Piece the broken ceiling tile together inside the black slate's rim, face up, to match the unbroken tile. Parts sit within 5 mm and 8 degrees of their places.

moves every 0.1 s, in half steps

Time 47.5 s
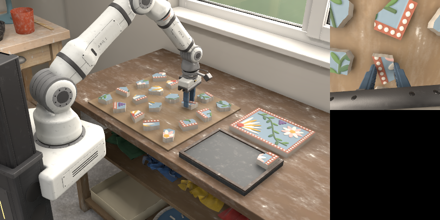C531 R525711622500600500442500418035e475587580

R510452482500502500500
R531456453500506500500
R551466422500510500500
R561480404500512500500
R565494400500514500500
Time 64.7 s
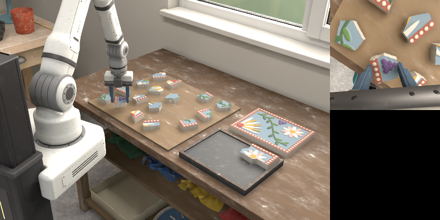C531 R454705619500600500600500495052e436564581

R586470445500554500500
R605486433500564500500
R609494431500566500500
R611498433499566499500
R611500433499566499500
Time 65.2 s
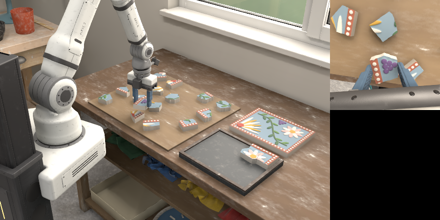C531 R477701604499600501585501448052e450561568

R609502431499566499500
R611500433499566499500
R612500431499566499500
R612500431499566499500
R609502431500568500500
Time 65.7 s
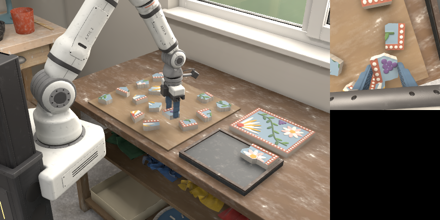C531 R509701584500600500534500406052e465565558

R609502431500568500500
R611500433499566499500
R611500433499566499500
R611500433499566499500
R609500431499566499500
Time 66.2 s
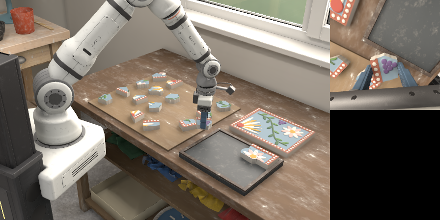C531 R535701568499600500479500402052e480573548

R609500431499566499500
R607502434500564500500
R593508443501556499500
R575512454500546497500
R552514469499532499500
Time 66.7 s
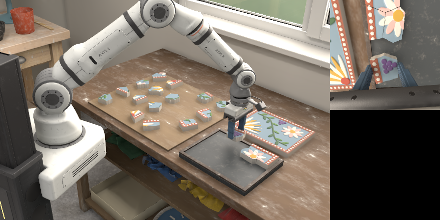C531 R564703550500600501427500432052e493585539

R531516480499518499500
R514510491500508500500
R504502498
hold
hold
R500502500
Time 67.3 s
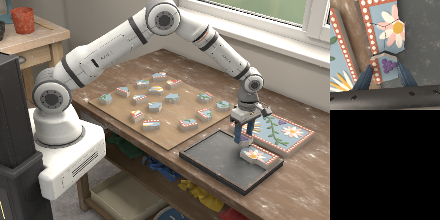C531 R568705547500600500421500438052e495589538

R499506499500502500500
R500508497
R500510497
R500510500
R500510500
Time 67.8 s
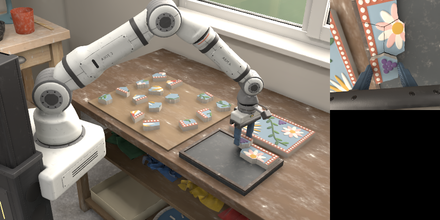C531 R568707547499600500421500439052e496591537

R500508500
R501510499
R501510499
R501510499
R500510500
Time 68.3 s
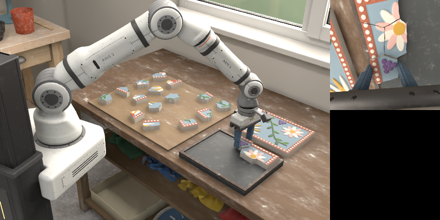C531 R568710547500600500421500439052e497592538

R499510499
R500508500
hold
R500498500 B500500500
hold
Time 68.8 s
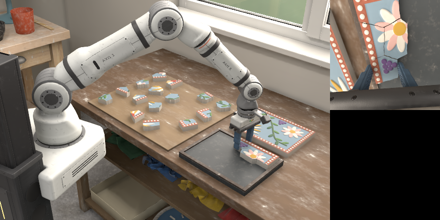C531 R568711546500600500421500439052e498593538

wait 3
R500500500
R500500500500500500510
R500500500499500499505
hold
hold
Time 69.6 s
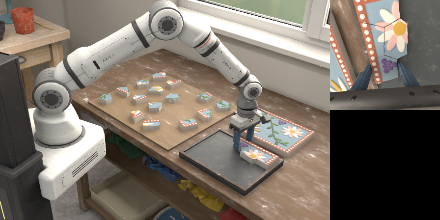C531 R568711547500600500421500439057e498593538

R500492500
R500478500
R499466507500502500500
R496462529501508501500
R495466560500514500520
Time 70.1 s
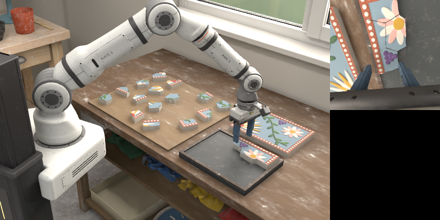C531 R568704551500600500418500442057e496590539

R493478598500524500500
R489492624500532500500
R487500633500534500500
R489500632500534500500
R489500632501534501500
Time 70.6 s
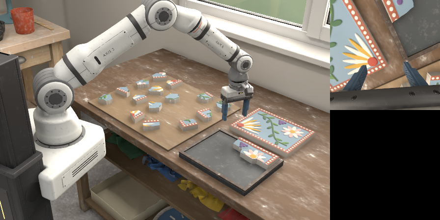C531 R566702583500600499405500468077e493592555

R488500631501532501500
R488502631501532499500
R489506624501532499500
R491512607500528500500
R493520580500520500500
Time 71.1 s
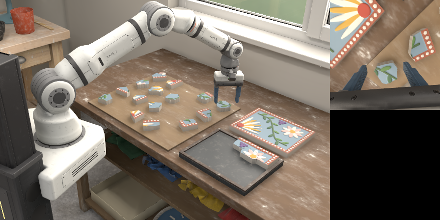C531 R563704615500600499400500495077e491603572

R496524550501512499500
R499522526503506500500
R499512510
hold
hold
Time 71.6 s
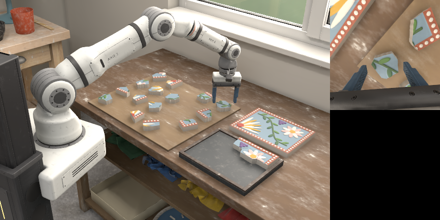C531 R562708620500600500400500499077e492608576

hold
R500510500
R500520500
R500524500
R500520500
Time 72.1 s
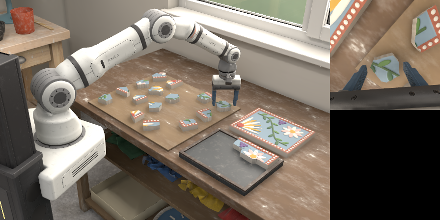C531 R562712620500600500400500499077e492610577

R500512500
R500506500500502500472
hold
R500502500
hold
